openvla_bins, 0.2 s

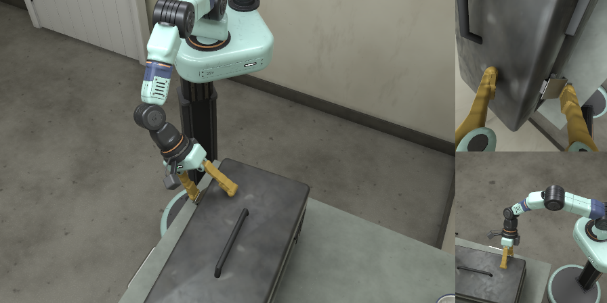R -34 87 1055, 54 70 48, -75 14 64, 100. Camera 1022, 0 -64 -77

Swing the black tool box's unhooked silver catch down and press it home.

128 131 131 124 136 122 255
